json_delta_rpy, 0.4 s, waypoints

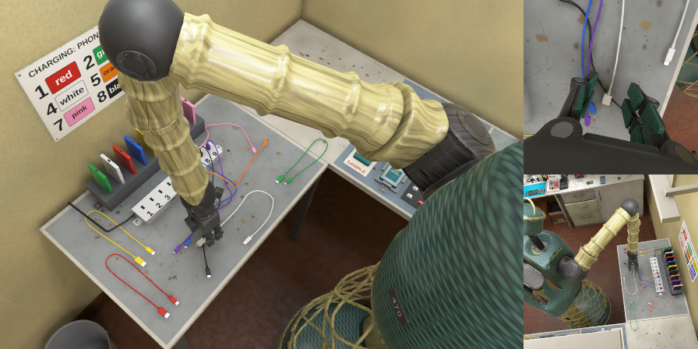R 487 -374 49, -6 -3 -100, -50 87 0, 52. Camera 506 108 1117, -17 -51 -84, -98 20 7

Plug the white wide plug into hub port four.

{"arm": {"position": {"x": -0.8, "y": 1.1, "z": -0.7}, "rotation": {"roll": 0.0, "pitch": -0.5, "yaw": 0.0}}}
